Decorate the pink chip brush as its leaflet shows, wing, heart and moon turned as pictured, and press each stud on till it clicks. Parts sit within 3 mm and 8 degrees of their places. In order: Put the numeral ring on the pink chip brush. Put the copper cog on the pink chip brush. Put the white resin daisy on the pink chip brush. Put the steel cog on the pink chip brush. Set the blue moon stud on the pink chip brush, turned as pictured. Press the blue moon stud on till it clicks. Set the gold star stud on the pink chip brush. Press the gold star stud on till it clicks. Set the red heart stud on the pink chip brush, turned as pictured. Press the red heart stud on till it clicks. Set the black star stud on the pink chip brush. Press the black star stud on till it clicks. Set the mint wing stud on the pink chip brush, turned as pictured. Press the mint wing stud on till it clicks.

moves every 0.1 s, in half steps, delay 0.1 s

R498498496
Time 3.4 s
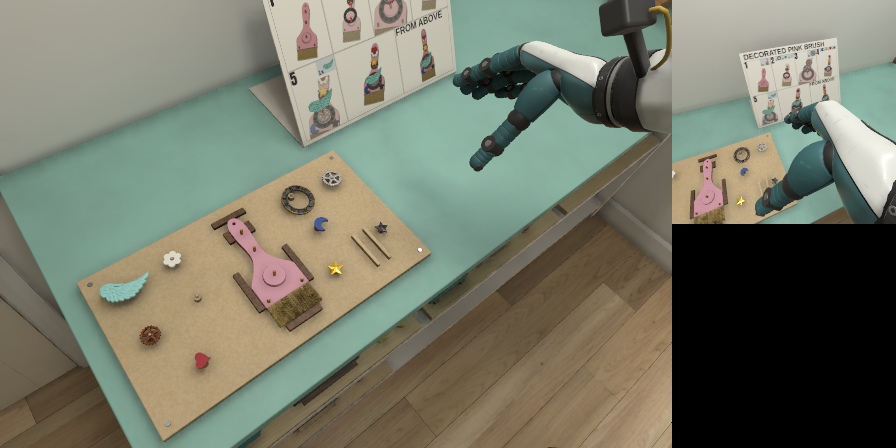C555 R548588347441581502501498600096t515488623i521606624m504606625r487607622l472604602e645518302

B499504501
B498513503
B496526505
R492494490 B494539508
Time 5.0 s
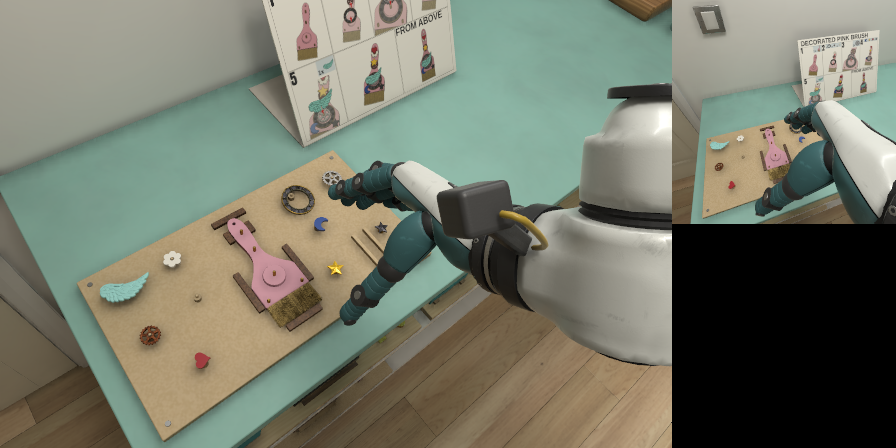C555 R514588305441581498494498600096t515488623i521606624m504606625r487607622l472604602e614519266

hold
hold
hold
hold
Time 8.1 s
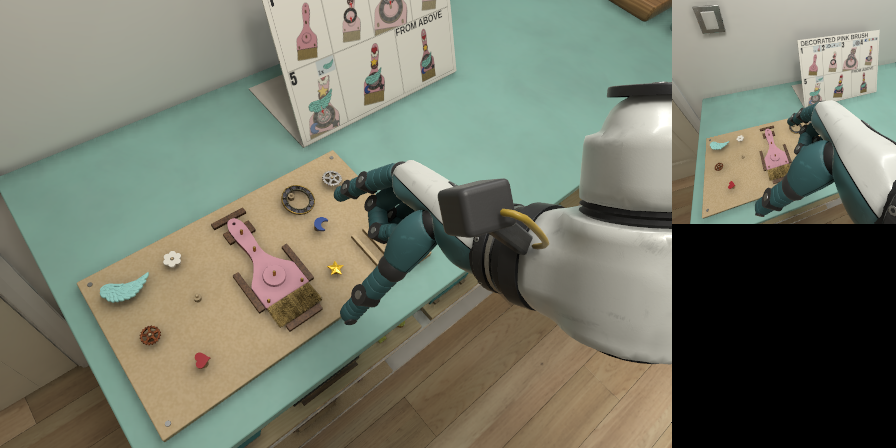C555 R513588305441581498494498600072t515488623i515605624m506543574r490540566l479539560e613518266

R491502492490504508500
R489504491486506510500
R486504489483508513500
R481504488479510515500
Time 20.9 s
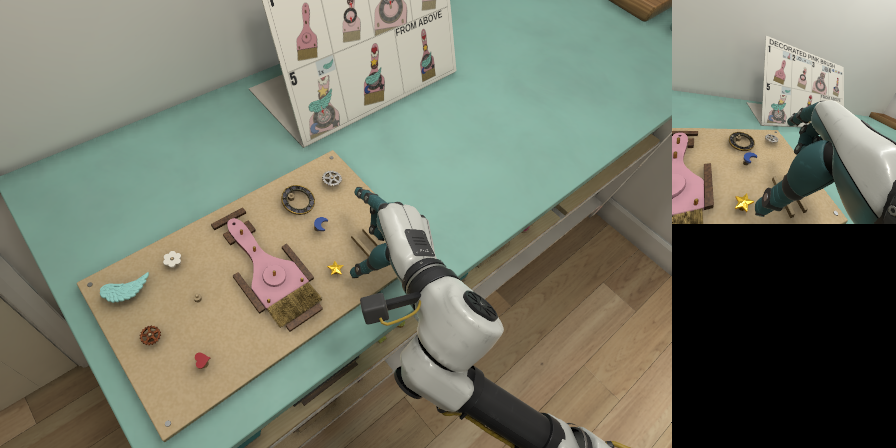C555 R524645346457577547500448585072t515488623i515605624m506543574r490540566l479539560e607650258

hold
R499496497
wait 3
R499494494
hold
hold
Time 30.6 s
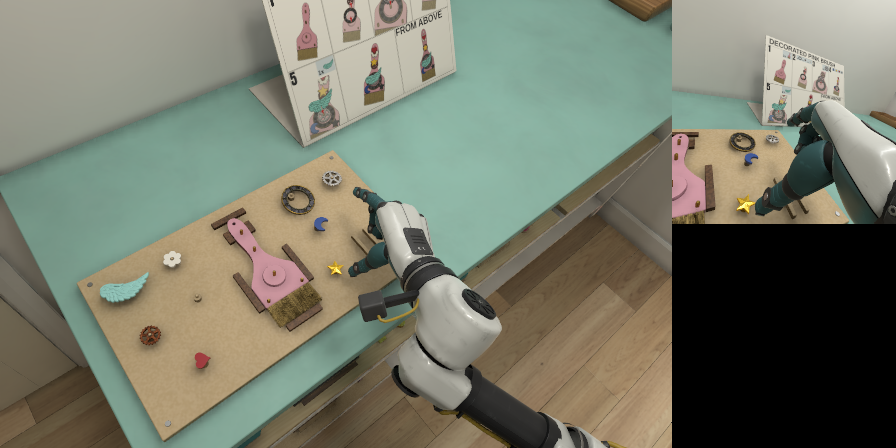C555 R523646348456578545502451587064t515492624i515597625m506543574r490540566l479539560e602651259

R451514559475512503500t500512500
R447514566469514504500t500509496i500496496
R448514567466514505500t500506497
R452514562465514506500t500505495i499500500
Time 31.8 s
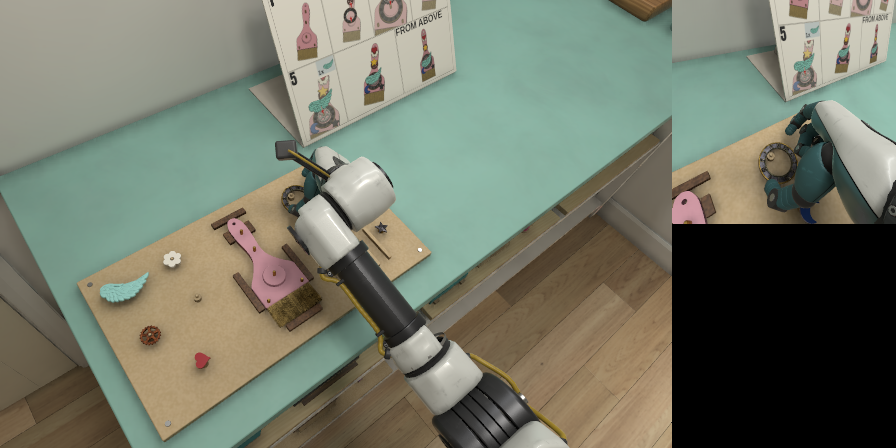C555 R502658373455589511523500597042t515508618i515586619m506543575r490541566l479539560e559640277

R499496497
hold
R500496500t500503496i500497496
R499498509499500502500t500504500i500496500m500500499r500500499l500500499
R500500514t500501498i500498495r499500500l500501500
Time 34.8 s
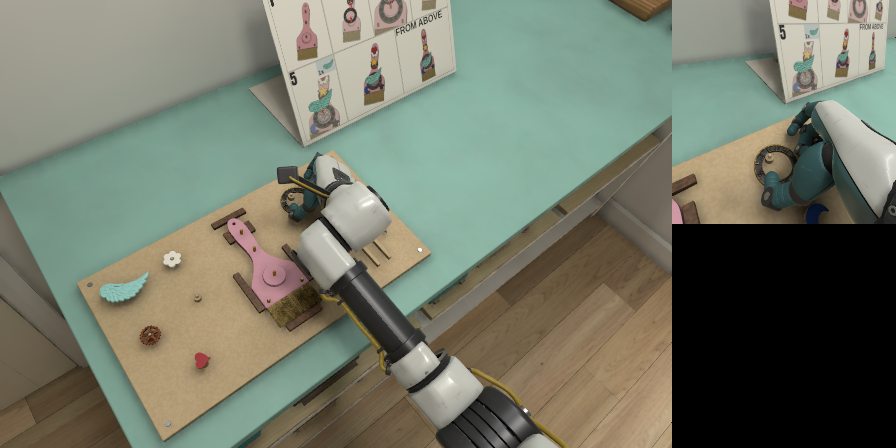C555 R504664376456588520523490597035t520512614i515582613m506543575r490540566l479539559e563643275

R575466460488500497500t487497499
R566466464488498497500t498501499
R551476471489498498500t505503498
R531484482t508503499
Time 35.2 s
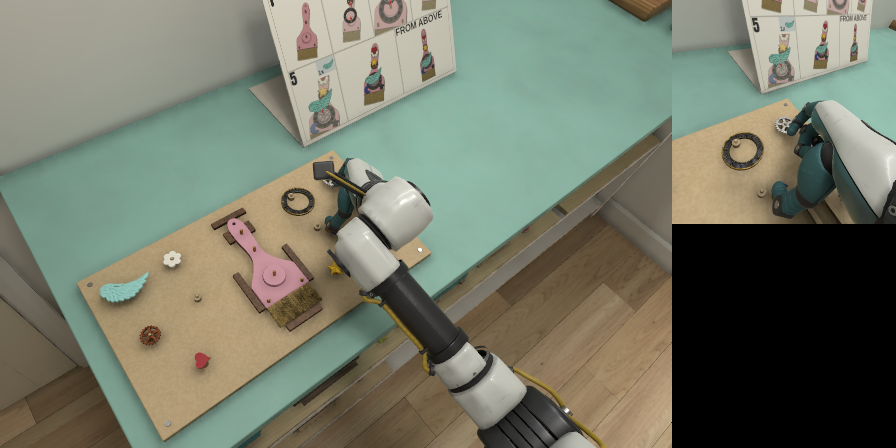C555 R518659369458590513523497597039t508509614i515582613m506543575r490540566l479539559e578644276

hold
R503496495498500499500
hold
hold
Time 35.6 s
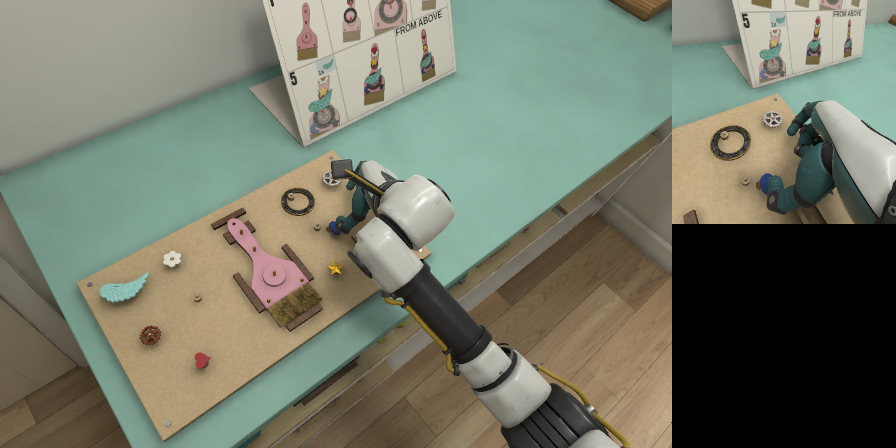C555 R521658367458590511523499597037t515511613i515582613m506543575r490540566l479539559e581644276

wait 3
R501494498
hold
R501496498
hold
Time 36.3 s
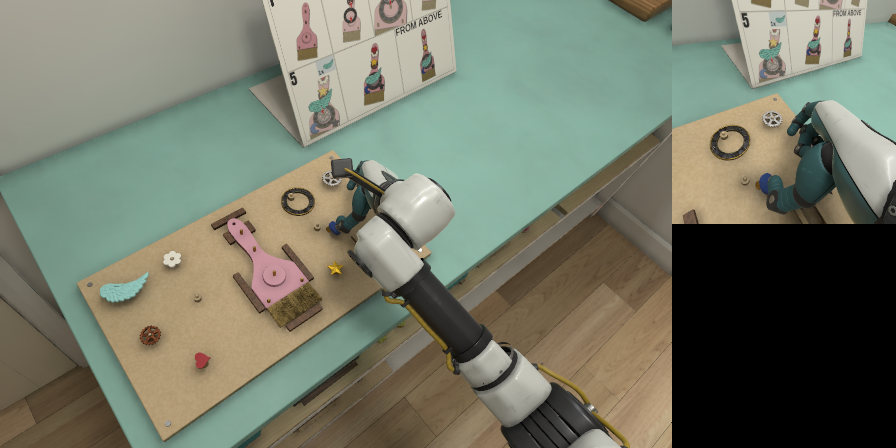C555 R521658367458590511523499597036t515511613i515582613m506543575r490540566l479539559e581644276

hold
R506490487
R512486474
R521486456501500503500
R529492440
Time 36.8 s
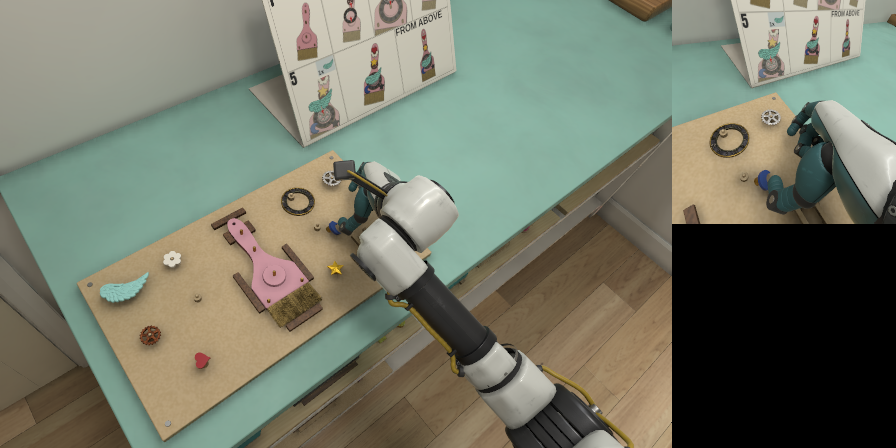C555 R522657364458590511523499597036t515511613i515582613m506543575r490540566l479539559e586644275

R534496432498500503500
R533498433
R524504447499500502500
R515508465
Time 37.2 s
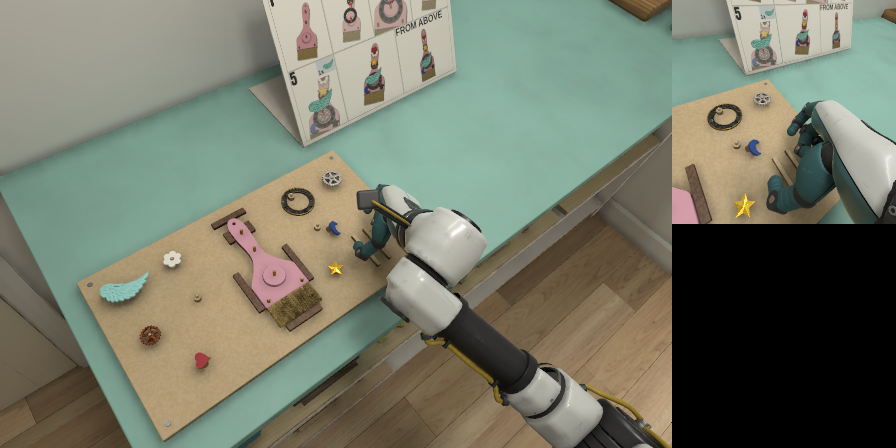C555 R528657353456589511524500597037t515511613i515582613m506543575r490540566l479539559e598644272

R506506483
hold
hold
hold
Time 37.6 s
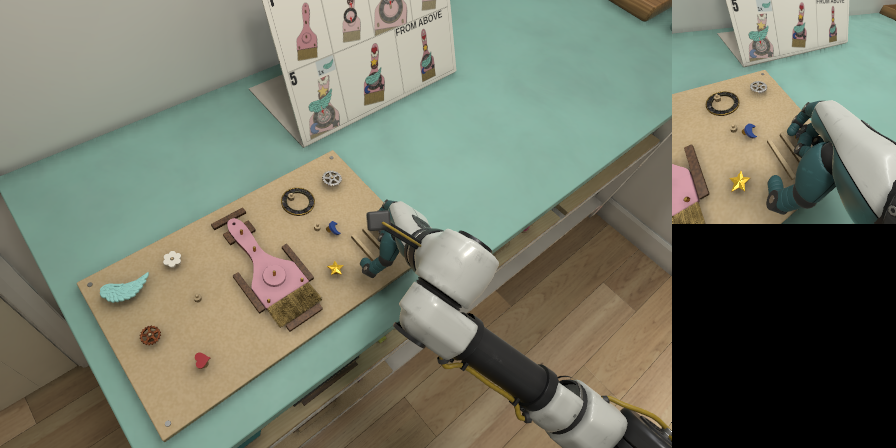C555 R530658349456589511524500597037t515511613i515582613m506543575r490540566l479539559e604644270

R489492507
R475490520
R455490538
R438494553
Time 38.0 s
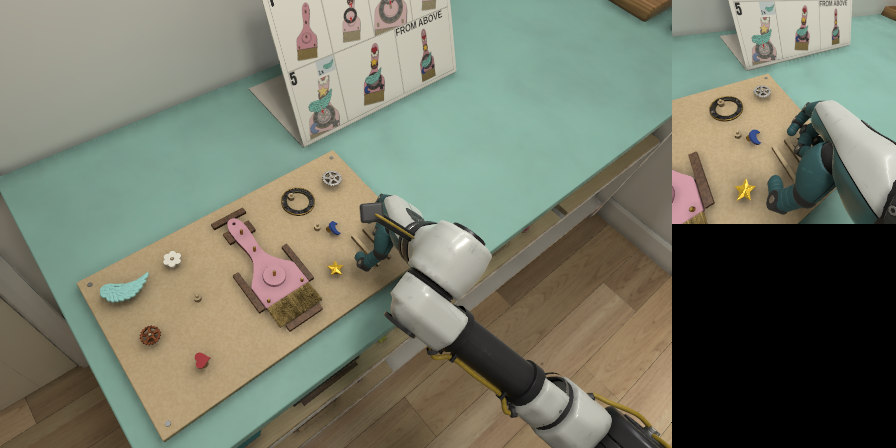C555 R525657353456589511524500597037t515511613i515582613m506543575r490540566l479539559e594646271

R425496562502500501500
R422496564
R425498562
R430500558
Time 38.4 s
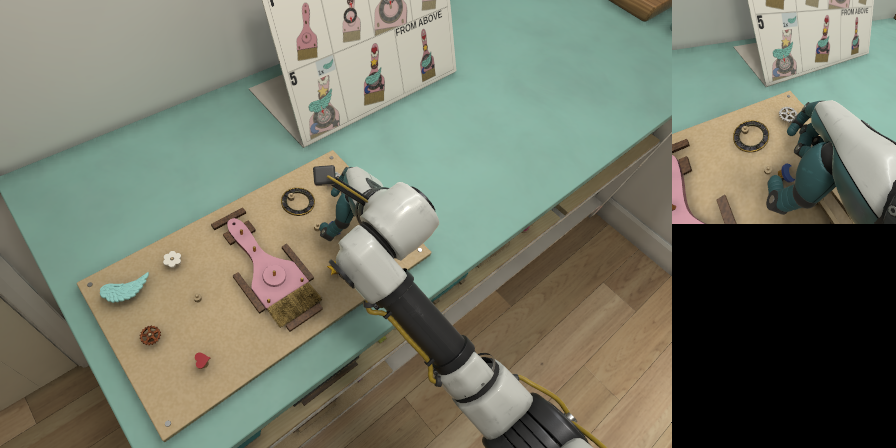C555 R510657366456589510523500597037t515511613i515582613m506543575r490540566l479539559e570644275

R447508542
R468512525
R486510510
hold
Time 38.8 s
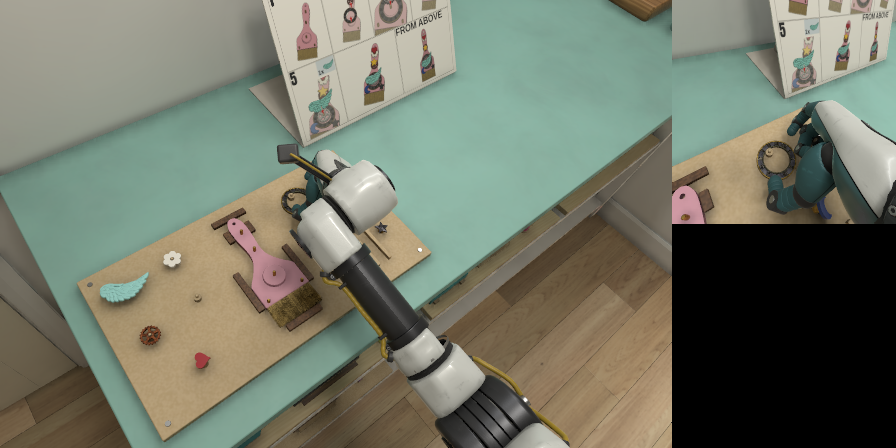C555 R502660372456589510523500597037t515511613i515582613m506543575r490540566l479539559e560640277

hold
hold
hold
R498500499499500502500
R498502499
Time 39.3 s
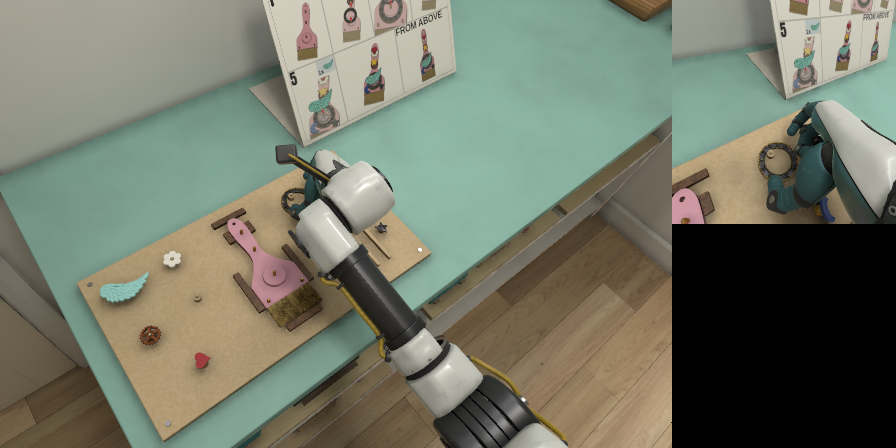C555 R502660373455589511523500597037t515511613i515582613m506543575r490540566l479539559e559640277

R498504499
R498504499
R497506498502502501500
R497504498
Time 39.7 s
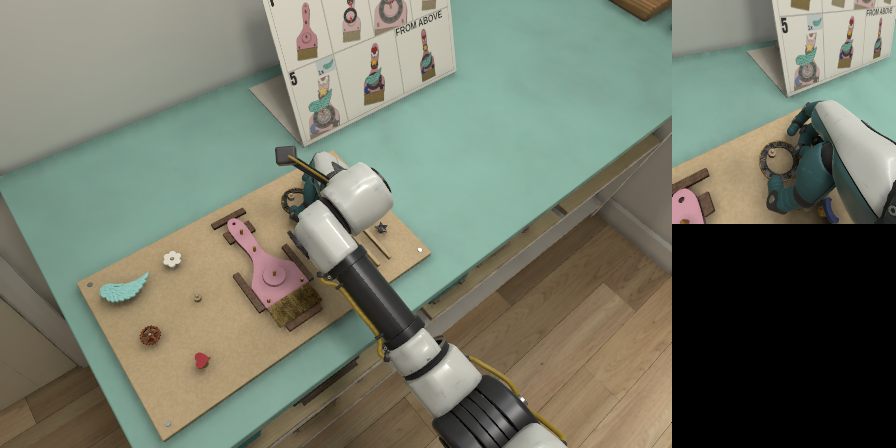C555 R502662373455589510524501597037t515511613i515582613m506543575r490540566l479539559e559640277

R498506499
R500504500
R499504497
R499504497
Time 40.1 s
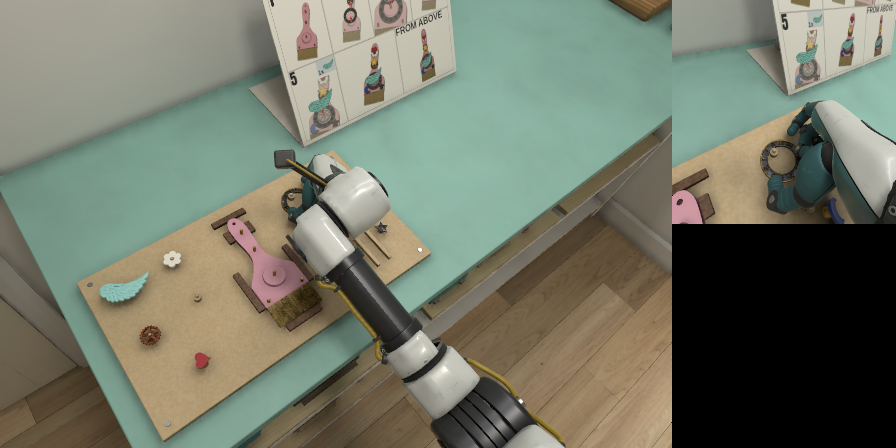C555 R501663374455588511524500597037t515511613i515582613m506543575r490540566l479539559e558640276

R500506496
R501506498
R499506497
R499504497
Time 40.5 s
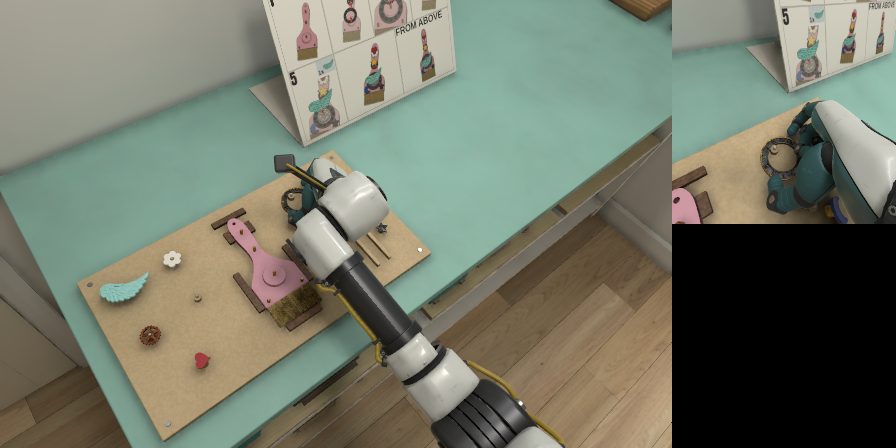C555 R501666374455588511524500597036t515511613i515582613m506543575r490540566l479539559e559641276

R499504497
R501508498
R499496497
hold
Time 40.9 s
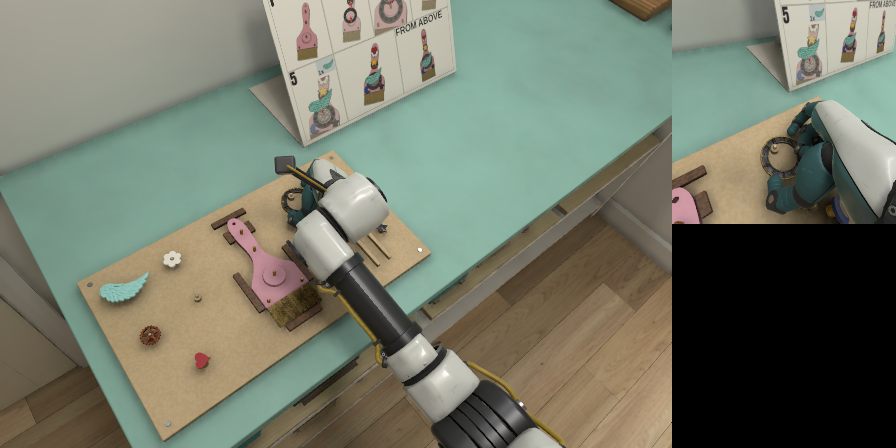C555 R501666373454588511524500597036t516512612i515582613m506543575r490540566l479539559e559641276

hold
hold
R502496497
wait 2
R499500497
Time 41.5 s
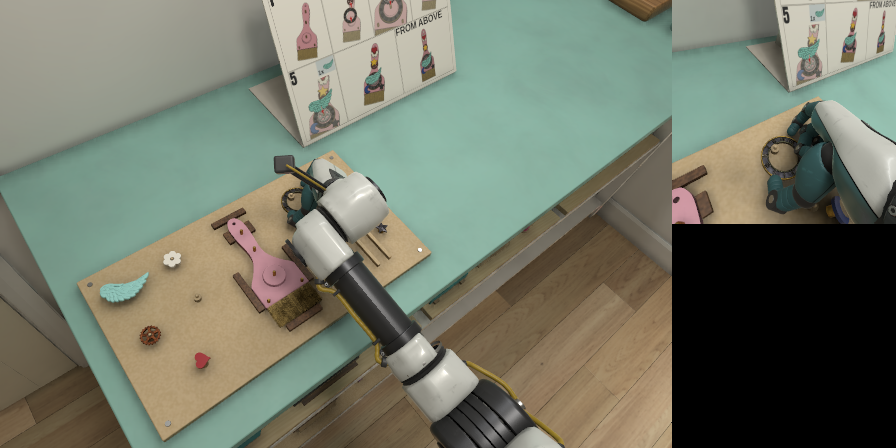C555 R501666373455588511524500597036t515511612i515582613m506543575r490540566l479539559e559641276

Rt501505494i501495494
hold
R501498498i501495496
Rt499499502i500499501
Rt498501502i500495500m500500498r500500499l500500499
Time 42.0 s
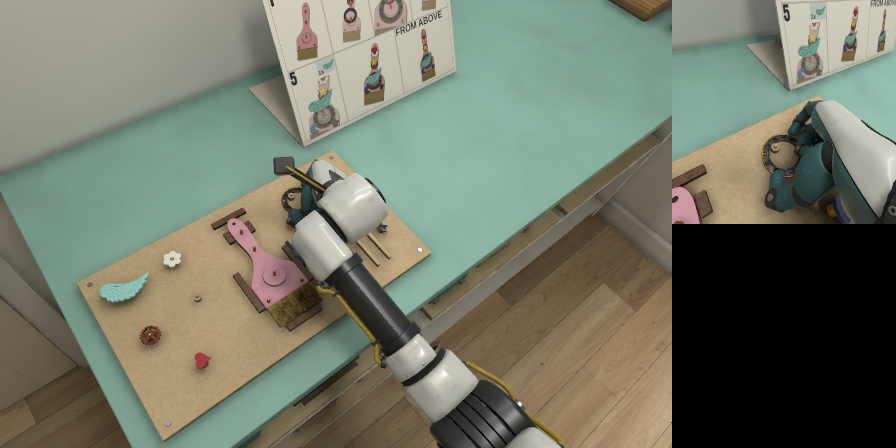C555 R501666373455588511524500597032t517515608i516580608m506543575r490540566l479539559e559641276

Rt499504502i501493499m500500497r500500497l500500497
Rt500507500i501493499m500500497l501500497
Ri501493498m500500497r500500497
Rm500500497r500500497l501501498
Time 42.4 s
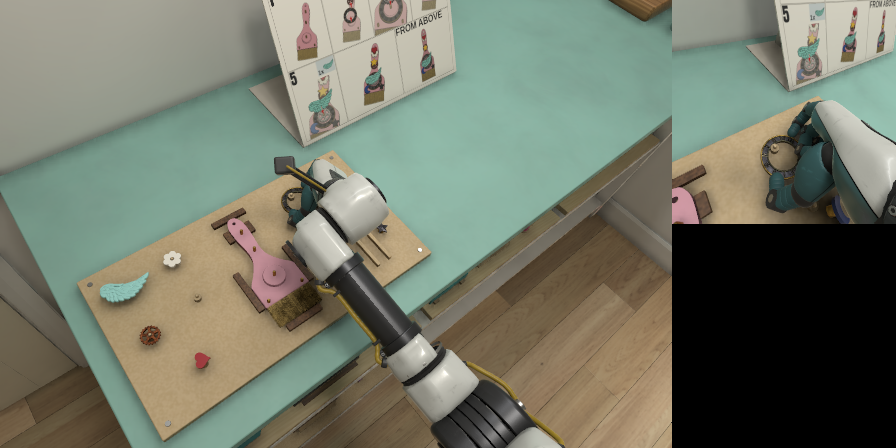C555 R501666373455588511524500597032t515514610i516578609m506543572r490540563l479539557e559641276

Rm500500497l501500498
Rm500500497r500500497l500500498
R499494497m500500497r500500497l500500498
R500480496
R498462492500498500500m500500497r500501498l500501498
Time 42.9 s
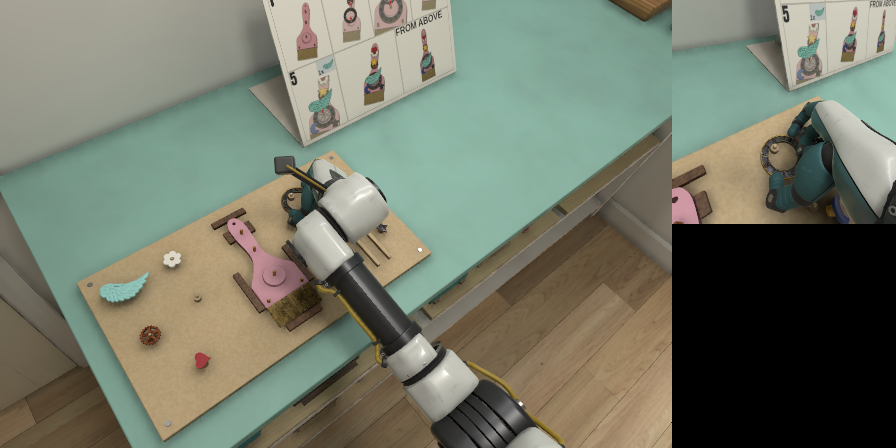C555 R501666373455588511524500597032t515514610i516578609m506544567r490540559l479540554e559641276

R495442473500490500500
R492436450500480500500
R487448423500470500500t500507498m500501498r500501499l500501499
R484468409500464500500
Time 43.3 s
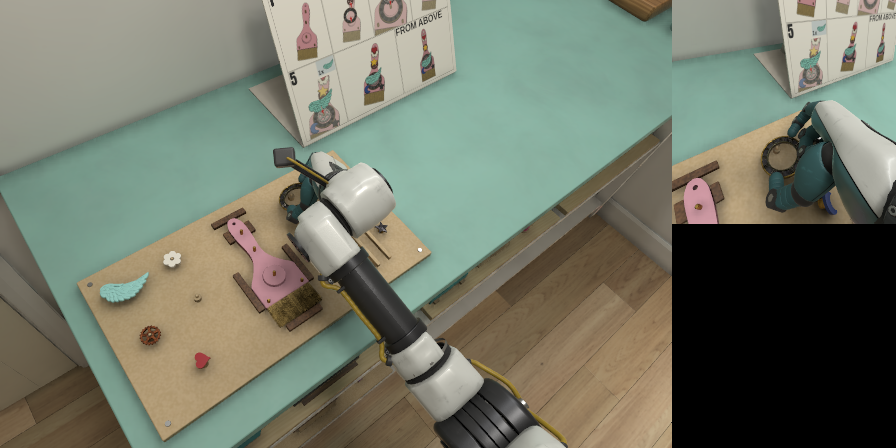C555 R500656367454588507515500599032t516514611i516578609m506544565r490541558l479541552e562643275

R482486401500460500500
R480496400500460500500m500501499r499501499
R480504404498460499500
R482510413498462499500
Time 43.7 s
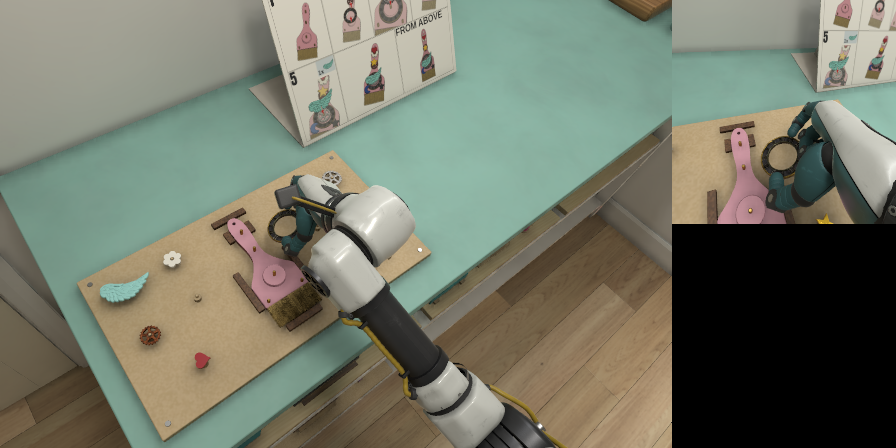C555 R497653350454588497493499600032t516514610i516578609m506545563r490542557l478541551e567647270

R487518435500472500500
R492524460500484500500
R496516481
hold
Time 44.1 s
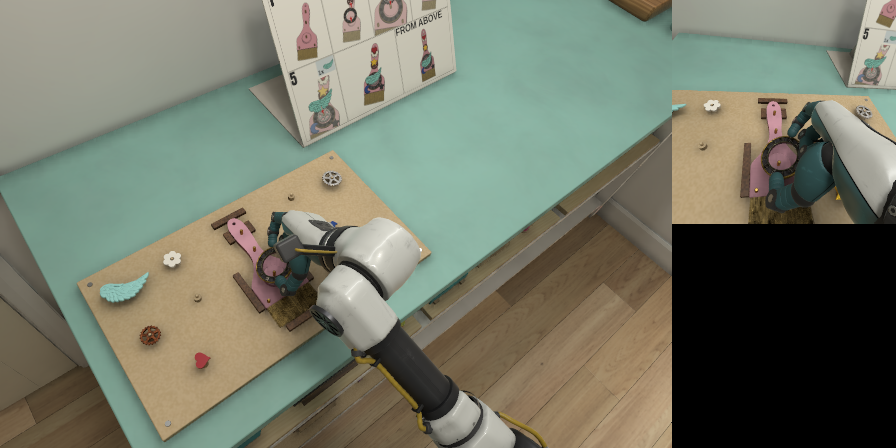C555 R494658336456589488473500596033t516514610i516578609m506545562r490542556l478542551e570652264

R499496497499498502500
Ri500494499r500501499
hold
hold
